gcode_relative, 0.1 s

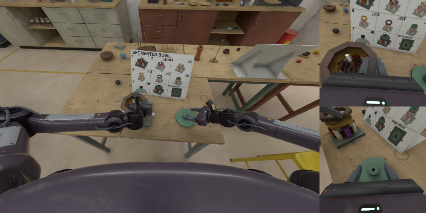R 454 -185 72, 47 63 -61, 80 -60 0, 66. L 494 88 129, 82 -5 -57, -6 -100 1, 22. Base. Head 0 56. Camera 126 -1 642, 56 0 -83, 0 -100 0

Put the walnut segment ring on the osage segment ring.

T1 G91 G1 X0.9 Y2.1 Z-5.0 A-0.5 B-0.4 C-0.5 S65.7
T2 G91 G1 X0.1 Y0.0 Z-3.0 A0.0 B0.0 C0.0 S0.1
